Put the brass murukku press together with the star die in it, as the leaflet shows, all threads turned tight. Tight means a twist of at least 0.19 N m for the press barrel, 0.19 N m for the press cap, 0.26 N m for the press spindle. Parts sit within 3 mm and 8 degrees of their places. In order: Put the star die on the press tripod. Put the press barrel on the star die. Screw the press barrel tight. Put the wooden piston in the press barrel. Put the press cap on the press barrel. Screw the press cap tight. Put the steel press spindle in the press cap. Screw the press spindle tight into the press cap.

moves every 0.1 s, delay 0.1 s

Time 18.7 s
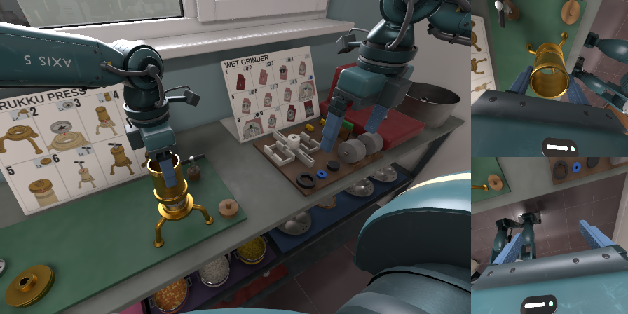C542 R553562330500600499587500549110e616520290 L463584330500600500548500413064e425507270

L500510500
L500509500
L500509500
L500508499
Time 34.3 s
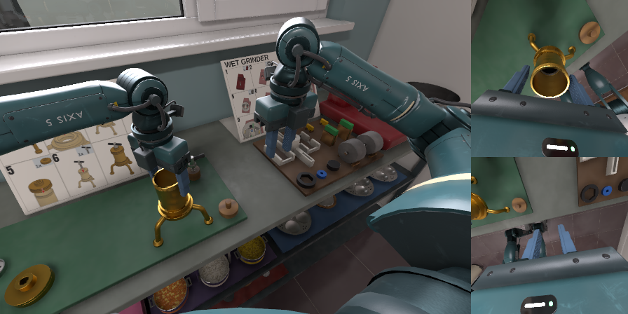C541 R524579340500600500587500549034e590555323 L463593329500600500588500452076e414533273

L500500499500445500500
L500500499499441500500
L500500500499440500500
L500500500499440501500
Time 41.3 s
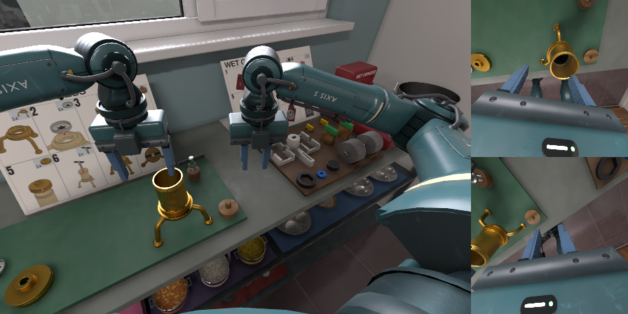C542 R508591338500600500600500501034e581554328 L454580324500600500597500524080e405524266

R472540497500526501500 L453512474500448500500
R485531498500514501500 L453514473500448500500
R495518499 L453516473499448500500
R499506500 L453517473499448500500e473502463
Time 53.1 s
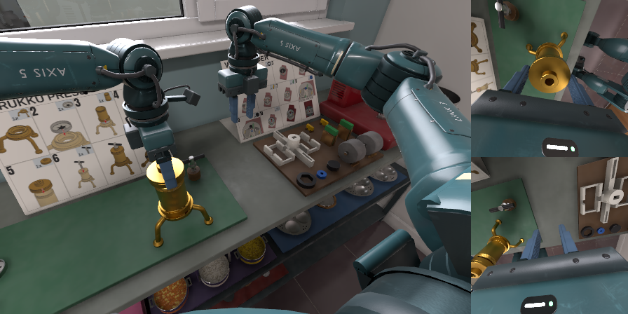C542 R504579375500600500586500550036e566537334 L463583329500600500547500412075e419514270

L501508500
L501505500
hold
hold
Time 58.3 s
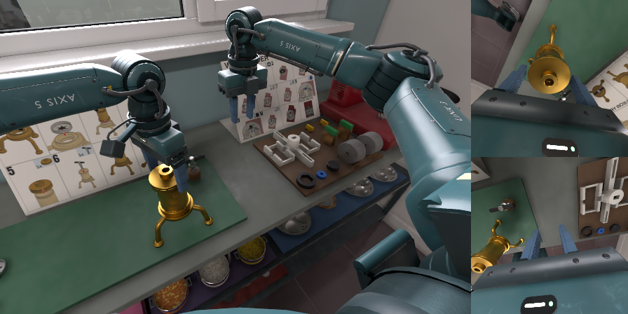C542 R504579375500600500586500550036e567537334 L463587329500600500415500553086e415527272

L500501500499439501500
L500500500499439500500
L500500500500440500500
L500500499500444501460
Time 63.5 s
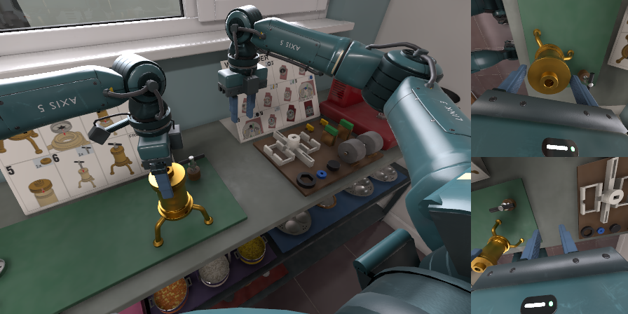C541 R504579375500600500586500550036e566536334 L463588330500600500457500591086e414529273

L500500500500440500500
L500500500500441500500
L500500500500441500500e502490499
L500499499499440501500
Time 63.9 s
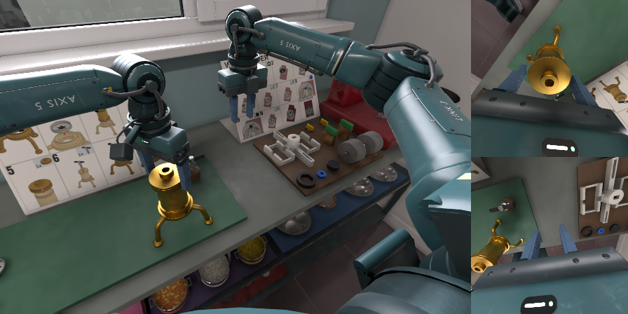C542 R504579375500600500586500550036e566536334 L463588330500600500407500536086e415527272

L500499499499440501500
L500500500500441500500
L500500500500444500460
L500500500500464500460
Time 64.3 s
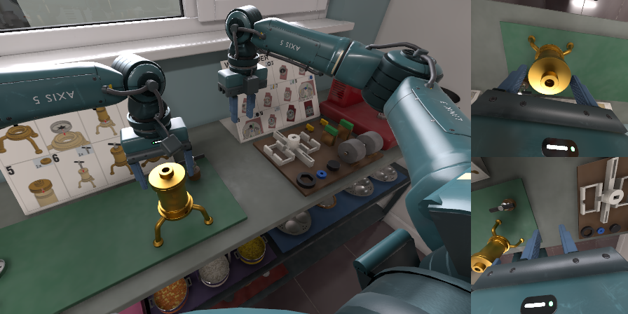C542 R504579375500600500586500550036e566536334 L463587329500600500413500451086e416523272

L501500500500486500460
L500500500500498500460
L500500500500501500490
L500500500500501500490
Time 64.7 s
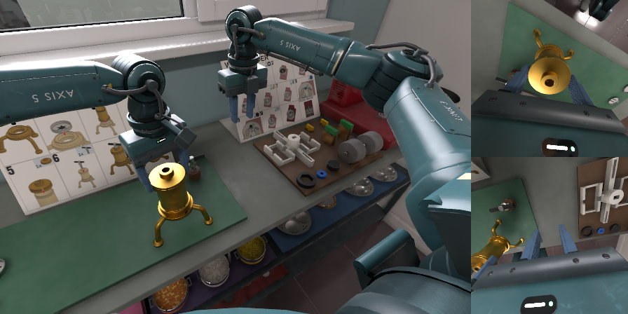C541 R504579375500600500586500550036e567536334 L463587329500600500425500433076e416522272

L500500500500500500490
hold
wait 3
L500500500500525500500
L500500500500549500500
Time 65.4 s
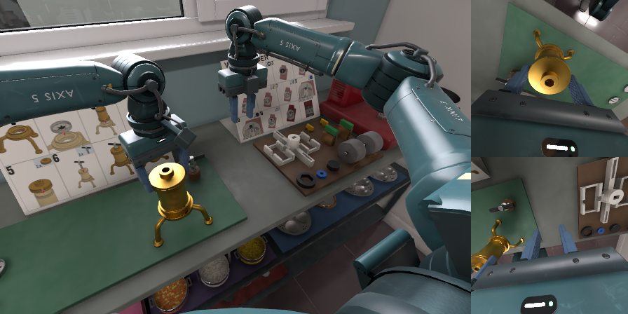C542 R504579375500600500586500550036e566536334 L463587329500600500417500445076e416523272

L500500500500559500500
L500500500500560500500
L500500500500561500500
L500500500500561499500
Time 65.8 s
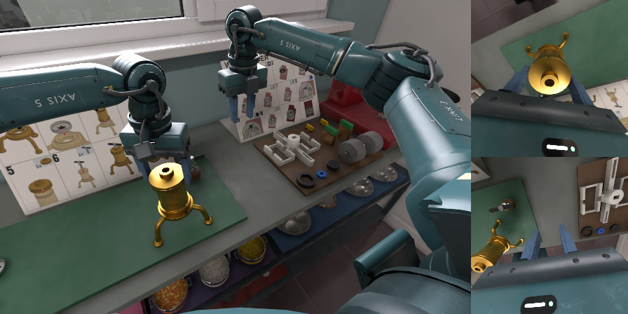C542 R504579375500600500586500550036e566536334 L463587329500600500401500517076e415525272

L500500500500561499500
L500500500500560499500
L500500500500560499500
L500500500500560499500
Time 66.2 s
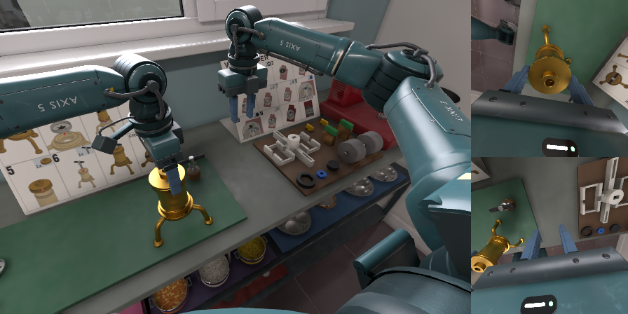C541 R504579375500600500586500550036e566536334 L463588329499600500461499592076e414529273

L500500501500560499500
L500500501500561499500e499503500
L499500501500561499500
L499500501500560499500
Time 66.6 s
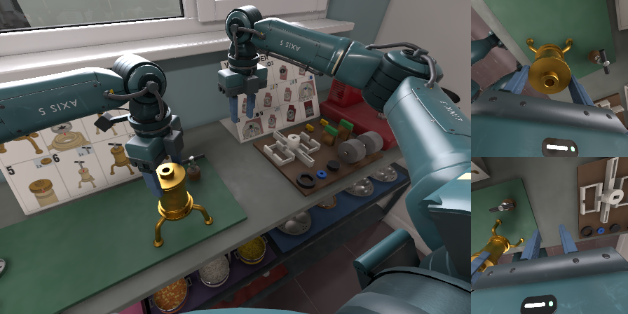C541 R504579375500600500586500550036e566536334 L463588329500600500537500593076e414531273

L499500501500560500500
L500500501500560500500
L500500501500560500500
L500500501500560499500
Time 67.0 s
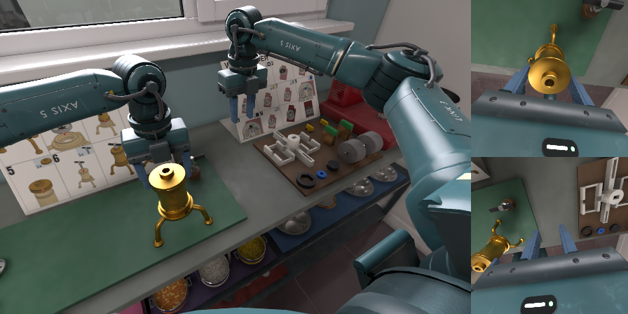C541 R504579375500600500586500550036e567536334 L463588329500600500595500530076e414532273

L500500501500559499500
L500500501501556499500
L500500501501535499500
L500500501500514499511
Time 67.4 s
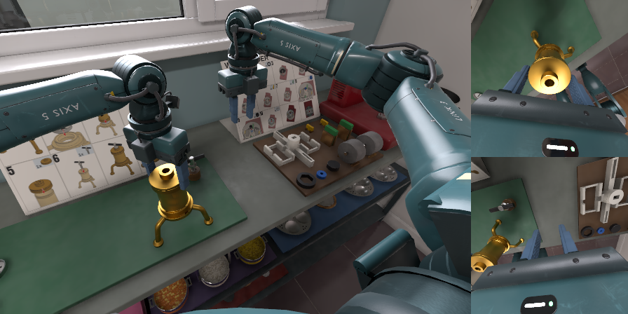C541 R504579375500600500586500550036e566536334 L463588329499600500587501451076e414534273

hold
hold
hold
L500500500500496500500
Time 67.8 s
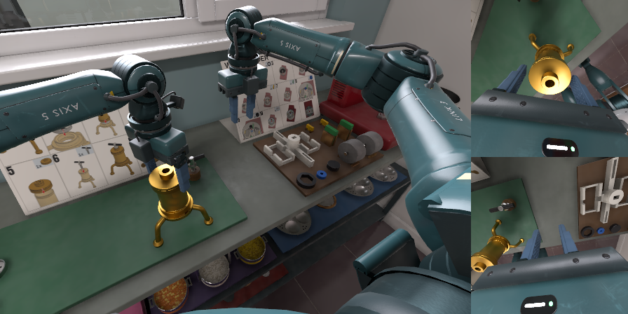C542 R504579375500600500586500550036e567536334 L463588329500600500584500446087e414534273

L500500500500475500500
L500500500500453500500
L500500500500443500500e500493499
L500500500500440500500
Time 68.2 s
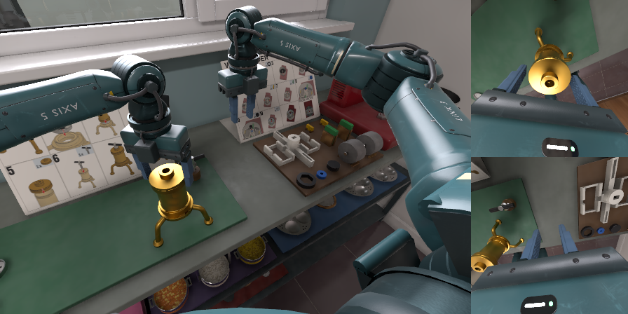C541 R504579375500600500586500550036e567536334 L463588329500600500599500489087e414534273

L500500500499440501500
L500500500499439500500
L500500500500440500500
L500500500500440500500
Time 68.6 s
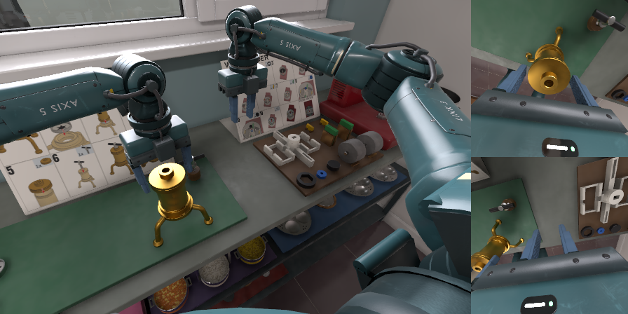C542 R504579375500600500586500550036e566536334 L463588329500600500571500570087e414531273

L500500500500441501500
L500500500500439501500
L500500500500440500500
L500500500500441500500
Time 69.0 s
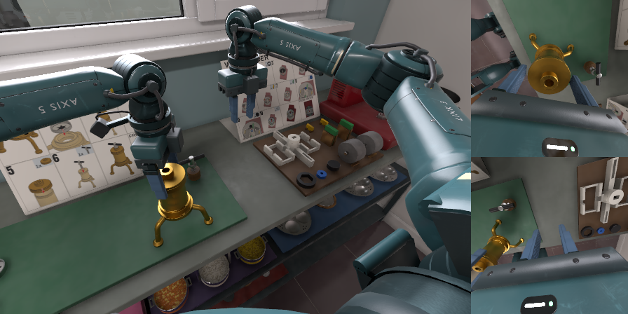C542 R504579375500600500586500550036e566536334 L463588329500600500491500600087e414530273

L500500500500441500500
L500500500500441500500
L500500500500439500500
L500500500500439500500e502490499
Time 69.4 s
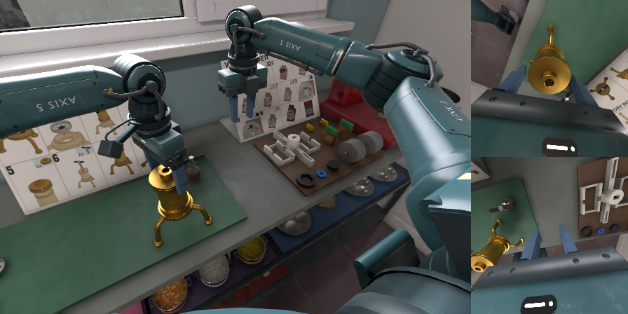C542 R504579375500600500586500550036e566536334 L463588329500600500418500558087e414528272

L501500500499440500500
L500500500499440501500
L500500500500440501500
L500500499500440500500
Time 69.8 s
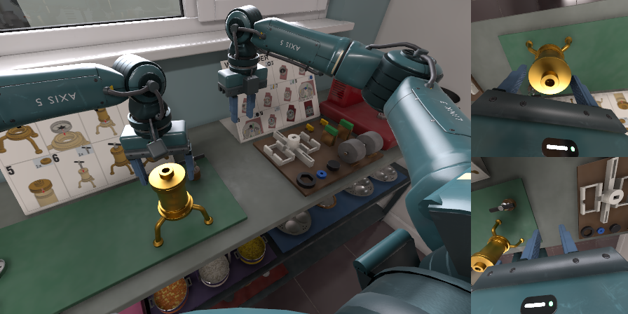C542 R504579375500600500586500550036e566536334 L463588330500600500407500463087e416524272

L500499499500440500500
L500499500500444500460
L501500500499464500460
L500500500499487500460
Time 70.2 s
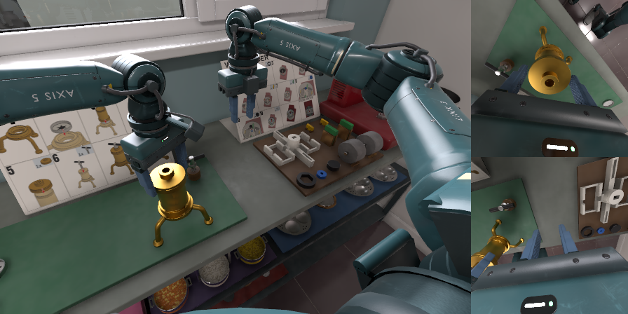C541 R504579375500600500586500550036e566536334 L463587329500600500454501411079e416521272

L500500500500498500460
L500500500500500500490
L500500500500500500490
L500500500500500500490
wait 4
L500500501500523500500
L500501501500545500500
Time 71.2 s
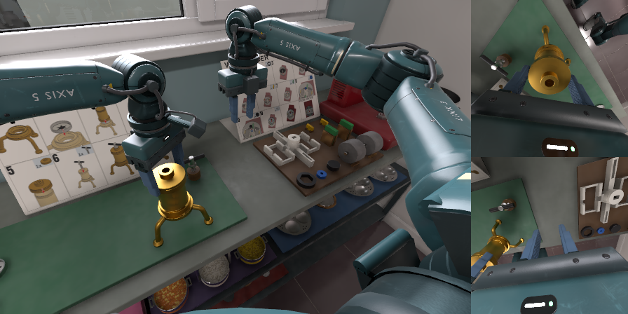C541 R504579375500600500586500550036e566536334 L463588329500600500458500409076e416521272

L500501501500553500500
L500501501500554500500
L500501501501555499500
L500501501501555499500
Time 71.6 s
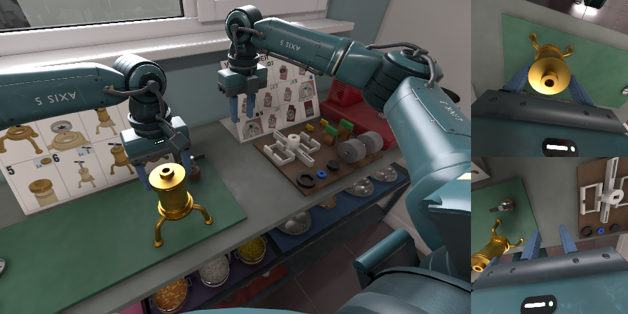C541 R504579375500600500586500550036e567536334 L463588329500600500409500458076e416524272

L500501501500555499500
L500501501500555499500
L500502501500555499500
L500502501500555498500
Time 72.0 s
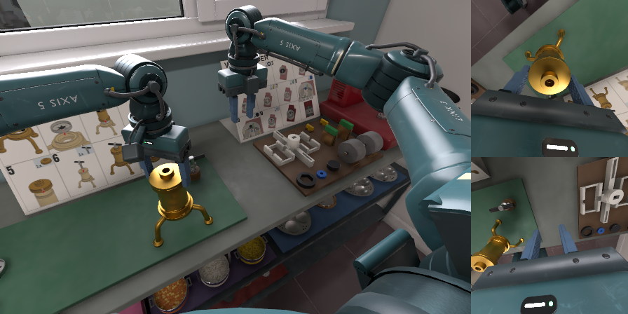C541 R504579375500600500586500550036e566536334 L463588329499600500407499537076e415527273

L500502501500554498500
L500502501500554499500e499502500
L500502501499554499500
L500502501499554499500
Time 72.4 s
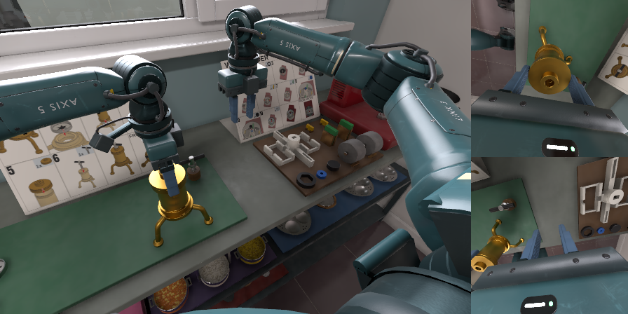C541 R504579375500600500586500550036e566536334 L463588329499600501462499592076e414529273

L500503501499554499500
L500503501499554499500
L500503501499554500500
L500503501500555500500
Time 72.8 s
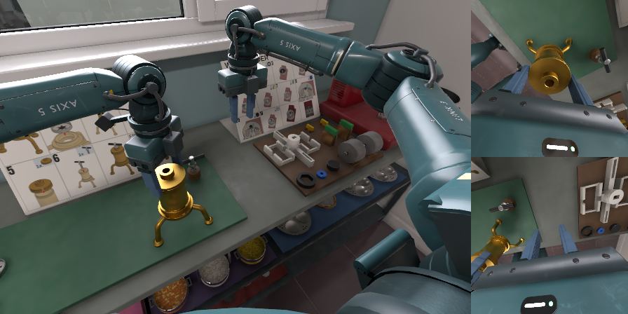C541 R504579375500600500586500550036e566536335 L463588330500600500549500587076e414531273

L500503501500554500500
L500503501500554500500
L500503501500547500500
L500503501500539500500
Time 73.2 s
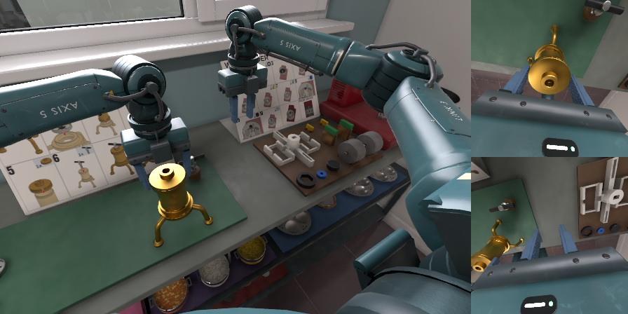C541 R504579375500600500586500550036e566536334 L463588329500600500593500536076e414533273

L500503501500530500500
L500503501500524500500
L500503501500515500500
hold
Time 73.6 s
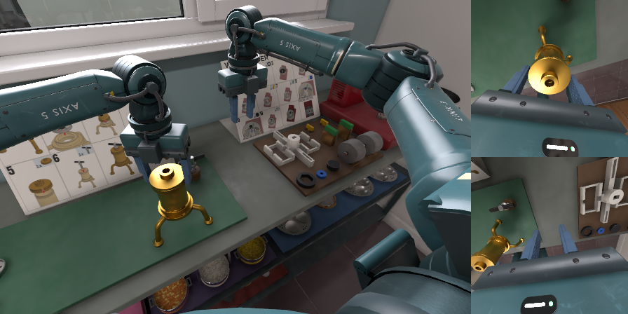C541 R504579375500600500586500550036e566536334 L463588330500600500600500491076e414533273

L500503500
hold
L500503500500503500516
hold
hold
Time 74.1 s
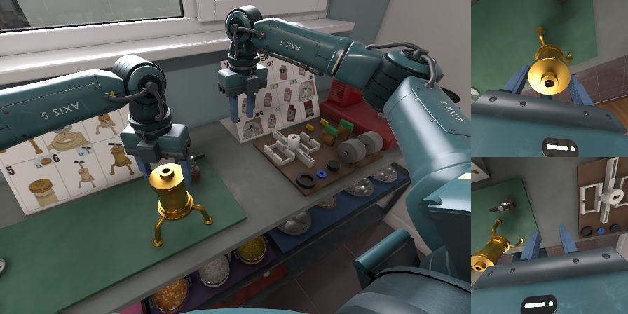C541 R504579375500600500586500550036e566536334 L463588330500600500599500487079e414534273

hold
R499500499500501500500 L500498499500500500500
R492502498500510500500 L500487500
R483504497500522500500 L499475499
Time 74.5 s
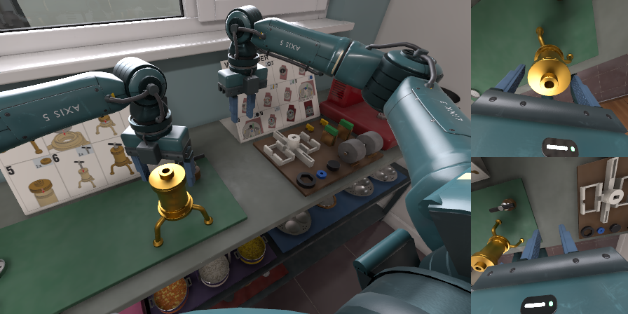C541 R504579375500600500587500550036e566536334 L463589329500600500599500485092e414534273

R473508496500533500500 L496472491
R467512495500541501500 L492476480
R463515493500546501500 L485485464
R463516493500549500500e472503502 L481492450
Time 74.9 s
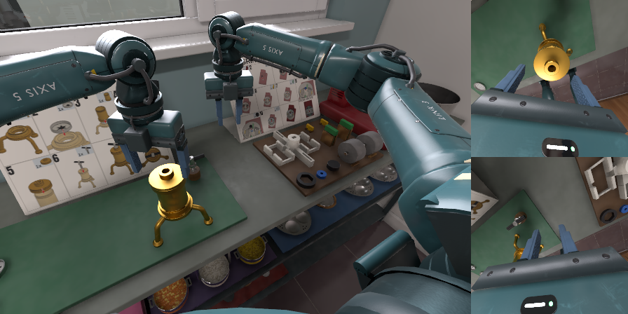C542 R494582373500600500600500508036e558537336 L462578325500600500599500486092e411528271

R462518493500550500500 L478495443
R462520494500548501500 L477496442e461495464
R464524494500546501500 L477497441e463494460
R470523495500540501500 L478499442
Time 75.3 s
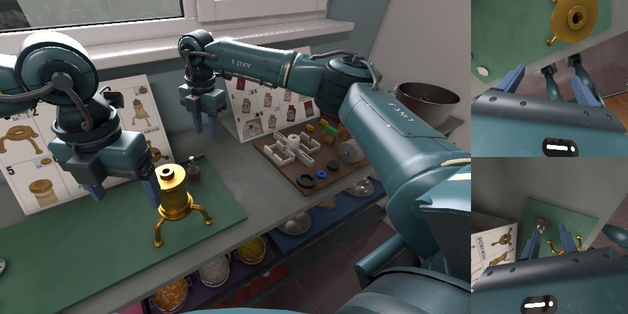C542 R476591370500600500575500434036e542541336 L452575300500600501599500486092e390526253

R479523496500527500500 L479499443
R489521498501514500500 L481500448
R496514499501506500500 L485502459
L489504471
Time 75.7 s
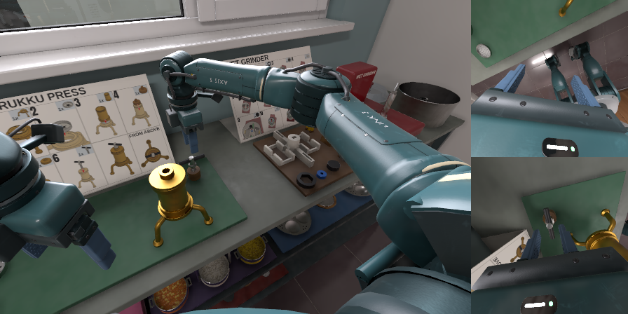C541 R469600368501600500549500413036e536544336 L445575279500600501599500486092e381526240

L494503484
hold
hold
hold
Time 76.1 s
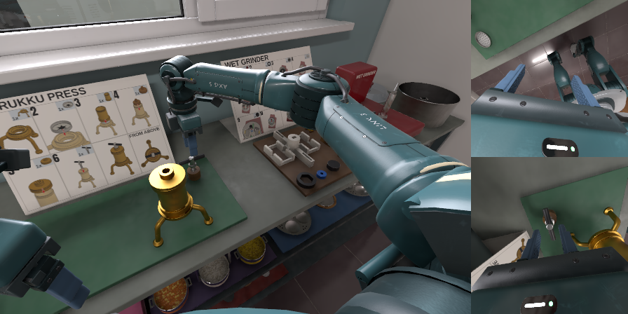C541 R468601368500600500548500412036e536545336 L441576271500600500599500486092e377527233

hold
R499512500500499500500
R498524499500498500500
R498529499
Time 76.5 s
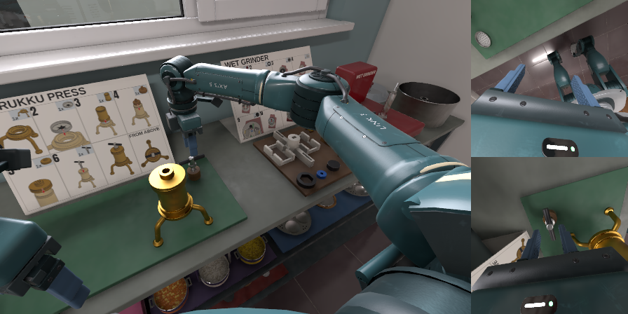C541 R468602368500600500548500412036e536546336 L441576271500600500599500486092e377527233

R498524500
R500515500
R500505500
hold
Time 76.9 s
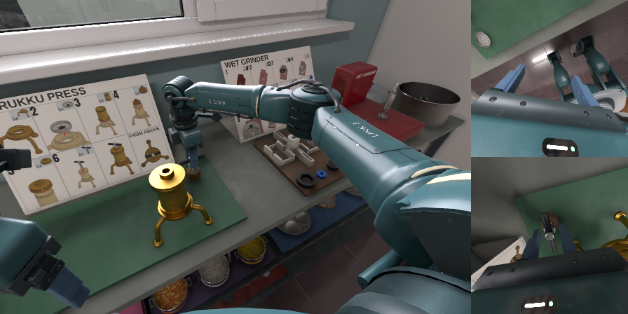C542 R468612368500600500549500413036e535550335 L442576271500600500599500486092e377527233

R500500500500500500464
hold
hold
hold
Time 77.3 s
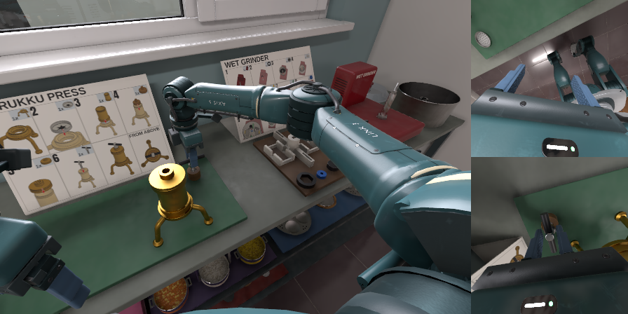C542 R468612368500600500549500413022e535550335 L442576271500600500599500486092e377527233

hold
hold
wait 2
R500488500
R500475500
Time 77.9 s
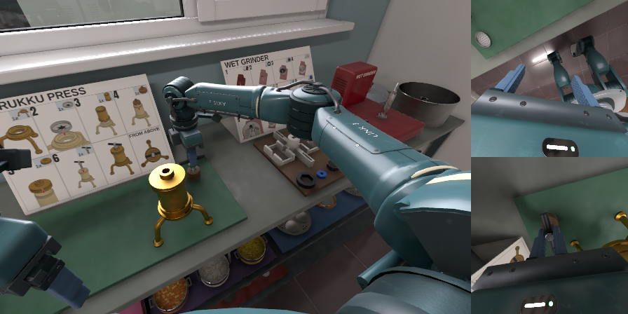C541 R468612368500600500549500413015e535550335 L442576271500600500599500486092e377527233

R500466498500499500500
R499464495500496500500
R498459485500489500500
R497454474500481500500
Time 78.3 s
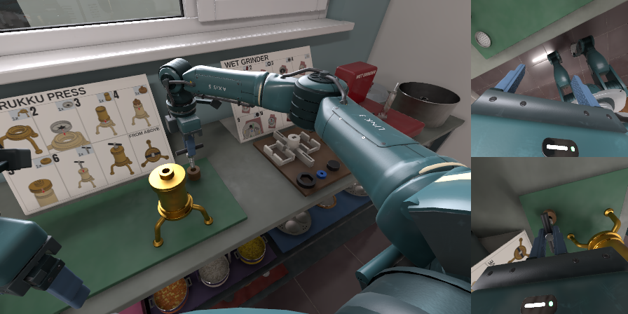C542 R468600367500600500551500414015e536545336 L442576271500600500599500486092e377527233

R496451464500474500500
R495452459499470500500
R494453456499467499500
R494456455500466499500e496477497
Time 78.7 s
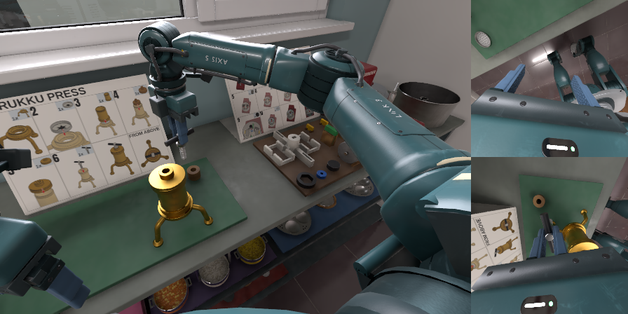C542 R466580353500600501578501437015e539536336 L442576271500600500599500486092e377527233

R494459454500466500500e497469495
R494465457500468500500e496467493
R496479468499476500500e496475494
R497493480499485499500e497489497
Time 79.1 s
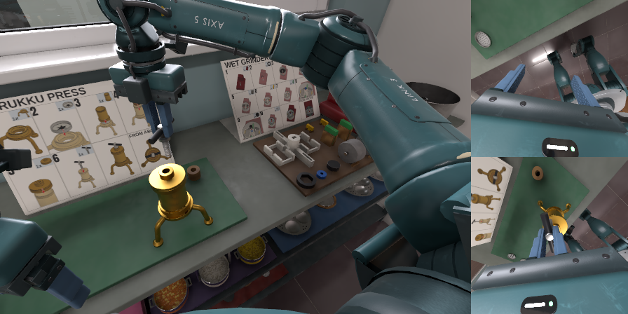C541 R464563335500600501598501481015e538524334 L442576271500600500599500486092e377527233

R498500491499493500500e498497499
R499501497
hold
hold
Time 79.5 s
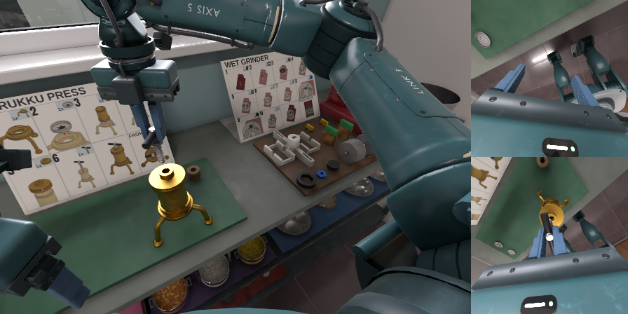C542 R463561330500600500600500495015e537521333 L442576271500600500599500486092e377527233

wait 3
R502503498
R503506497
R503508497
R501508498
